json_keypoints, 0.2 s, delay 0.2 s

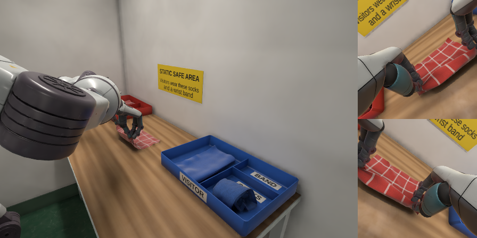R 608 -94 80, 0 0 -100, 100 7 0, 0, tips 22 49 153, 32 64 154, 7 62 155. L 611 96 83, 0 0 -100, -99 11 0, 0, tips 20 -51 153, 29 -62 155, 5 -62 155. Base. Camera 294 -886 477, 56 75 -36, 80 -59 1
{"right": {"points": [608.2, -94.2, 200.1, 597.8, -94.4, 80.1, 617.8, -93.1, 80.0], "thumb": [21.9, 49.2, 152.8], "index": [32.3, 63.9, 153.7], "middle": [6.8, 61.6, 154.5]}, "left": {"points": [611.5, 95.6, 203.5, 601.3, 96.8, 83.5, 621.2, 94.5, 83.5], "thumb": [19.6, -50.8, 153.2], "index": [28.7, -62.3, 154.5], "middle": [4.7, -62.4, 154.8]}, "base": [0.0, 0.0, 0.000]}

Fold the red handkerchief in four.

{"right": {"points": [609.6, -93.6, 201.2, 599.3, -93.9, 81.2, 619.2, -92.4, 81.1], "thumb": [24.8, 78.9, 139.5], "index": [29.1, 47.2, 145.6], "middle": [7.1, 50.5, 148.4]}, "left": {"points": [614.3, 96.4, 203.4, 603.9, 97.5, 83.4, 624.2, 95.3, 83.4], "thumb": [25.3, -83.0, 138.8], "index": [28.7, -41.8, 145.0], "middle": [6.5, -51.6, 148.9]}, "base": [0.0, -0.2, 0.000]}
